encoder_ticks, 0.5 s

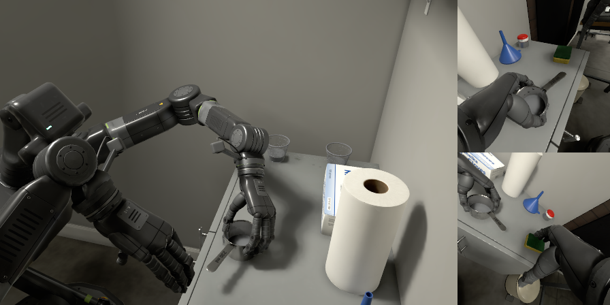R joints 143 40 -73 112 -92 103 -109, 515 -130 946, 0 0 -100, 100 0 0, 96, tips 15 -12 123, 21 106 124, 4 106 125, -13 107 122, -28 104 102. L joints -46 140 81 87 128 -54 9, 613 65 840, -31 -39 -87, -77 64 -1, 67, tips 16 -6 124, 22 -86 125, 3 -90 125, -13 -88 122, -27 -83 109. Torso joints 49. Camera 735 -488 1427, -21 81 -54, 97 25 0
3675,2498,1214,3319,1002,3219,808,96,15,-12,123,21,106,124,4,106,125,-13,107,122,-28,104,102,1524,3637,2970,3037,3509,1437,2155,67,16,-6,124,22,-86,125,3,-90,125,-13,-88,122,-27,-83,109,49

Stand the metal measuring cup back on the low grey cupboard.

3675,2498,1214,3319,1002,3219,808,96,15,-12,123,21,106,124,4,106,125,-13,107,122,-28,104,102,1523,3636,2970,3037,3510,1437,2155,76,16,1,124,22,-94,125,3,-96,125,-13,-95,122,-27,-90,109,49
